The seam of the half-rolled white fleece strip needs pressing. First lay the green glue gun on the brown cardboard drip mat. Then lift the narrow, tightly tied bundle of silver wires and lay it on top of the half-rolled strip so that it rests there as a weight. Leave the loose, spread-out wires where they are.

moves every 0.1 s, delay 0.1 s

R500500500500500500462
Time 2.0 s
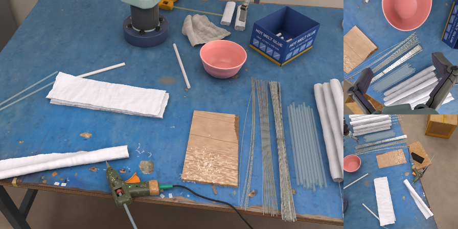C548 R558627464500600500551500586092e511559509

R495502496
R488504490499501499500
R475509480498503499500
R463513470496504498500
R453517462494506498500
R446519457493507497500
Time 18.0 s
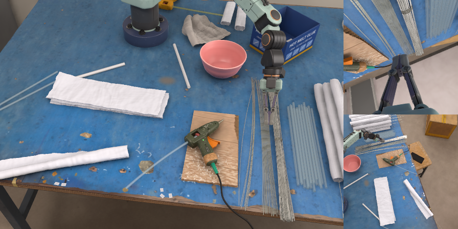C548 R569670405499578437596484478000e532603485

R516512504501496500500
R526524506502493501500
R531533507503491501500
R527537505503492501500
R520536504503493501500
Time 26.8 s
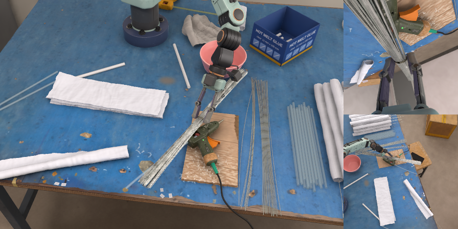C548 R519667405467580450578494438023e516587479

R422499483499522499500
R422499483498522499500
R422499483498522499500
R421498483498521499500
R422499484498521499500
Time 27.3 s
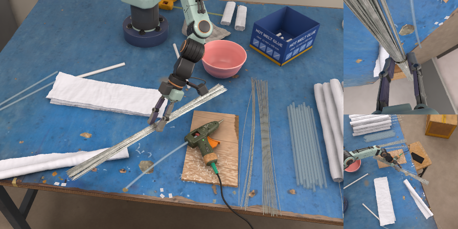C548 R490667398455580460557491418023e505589473

R422499483498520499500
R422500483499519499500
R422501483499518499500
R423504483499517499500
R425510484498516499500
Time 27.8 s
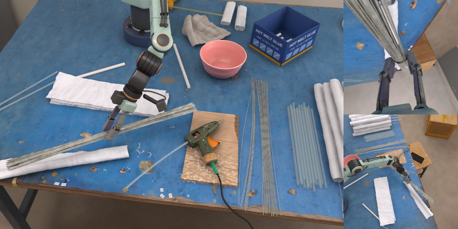C548 R461667392448580471535489407023e492597466

R431515485498514500500
R443523488499512500500
R456527491499509500500
R473528494
R485525496
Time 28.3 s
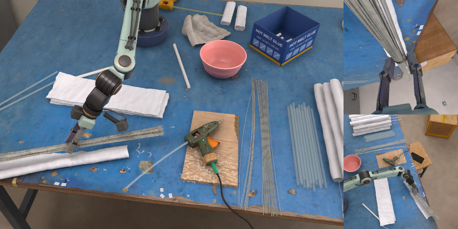C548 R440675388445581479520488403023e481616461

R494517498
hold
hold
hold
hold
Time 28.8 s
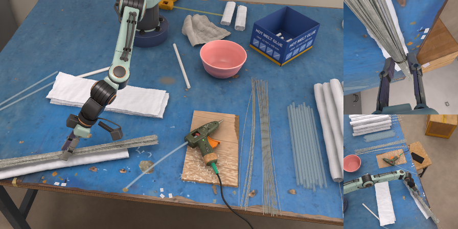C548 R438680387445580479519488403023e479622461

R500506500
R500512500
R500516500
R500516500
R500514500
R500513501
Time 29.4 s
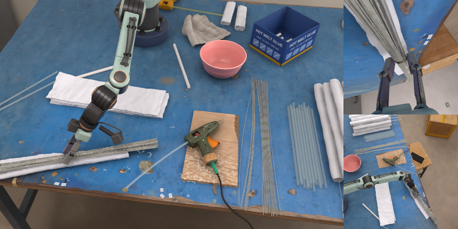C548 R438685387445581479520488403023e478627461

hold
R501505500
hold
hold
R500500500
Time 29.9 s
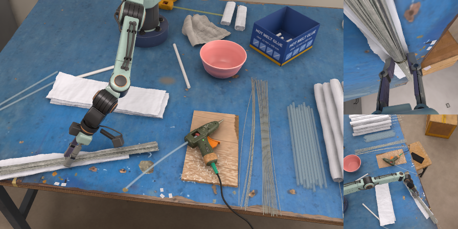C548 R438687388445580479519487403023e478629461

hold
hold
R500501500500501500515
hold
hold
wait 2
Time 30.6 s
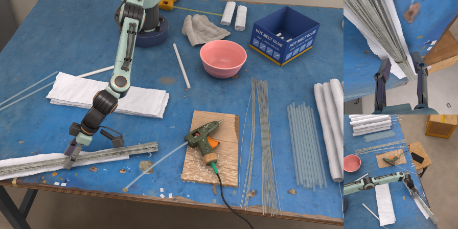C548 R438687388444580479519487403038e478630462

R500500500
hold
hold
R500499500
R503494501
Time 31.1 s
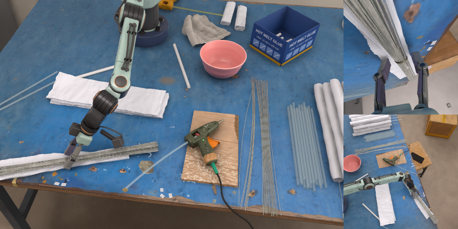C548 R438687388444580479519488403038e478630462

R507488503
R514478506
R520469509
R522459515
R522452519
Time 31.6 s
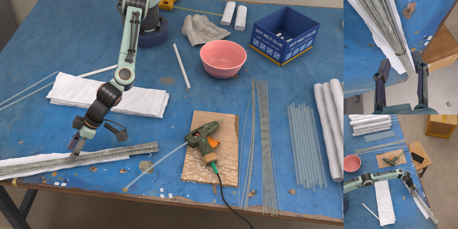C548 R442680390444580479519487403038e482616461

R518449523
R513451524
R508459521
R505469517
R503481511
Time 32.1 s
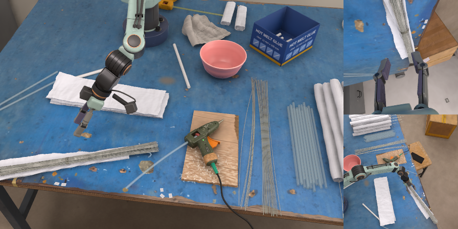C548 R448663397445580479519487403038e486594467

hold
hold
hold
hold
hold
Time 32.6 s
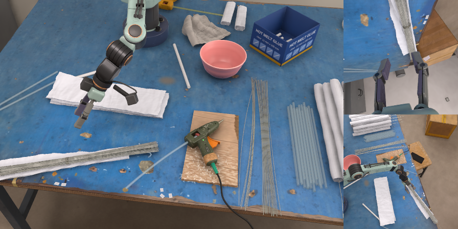C548 R448660399444580479519487403038e486591468

hold
hold
hold
hold
hold
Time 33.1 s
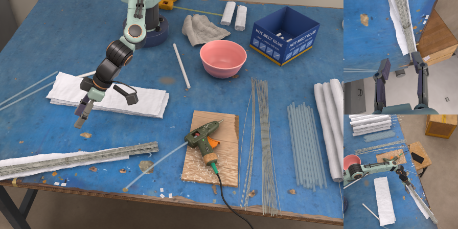C548 R448660399444580479519487403038e486591468

done
